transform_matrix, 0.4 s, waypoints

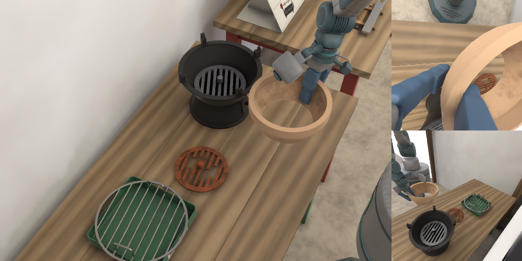R 464 -57 198, -1 26 -96, 1 96 26, 15. Camera -1 787 1218, 46 -42 -78, -70 -72 -3
matrix: -1.000 0.006 -0.010 0.464 0.003 0.964 0.264 -0.057 0.012 0.264 -0.964 0.198; gripper: 0.015

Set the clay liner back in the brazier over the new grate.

matrix: -0.978 0.201 0.053 0.502 0.208 0.937 0.282 -0.051 0.007 0.287 -0.958 0.270; gripper: 0.000
